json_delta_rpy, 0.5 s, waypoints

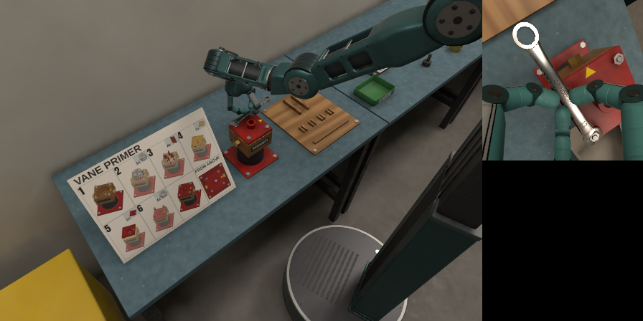R 527 -46 157, -33 -4 -94, -19 98 3, 13, tips 0 -13 135, 15 9 137, -12 7 135. Base. Camera 96 670 950, 34 -52 -78, -85 -53 -2

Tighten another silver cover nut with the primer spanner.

{"arm": {"position": {"x": -0.6, "y": -9.3, "z": 0.4}, "rotation": {"roll": 0.0, "pitch": -0.1, "yaw": 0.7}, "grip": 0.00, "thumb": {"thumb_x": 0.0, "thumb_y": 1.2, "thumb_z": -0.7}, "index": {"index_x": -6.2, "index_y": -3.1, "index_z": -3.9}, "middle": {"middle_x": 2.5, "middle_y": -1.7, "middle_z": -1.3}}}
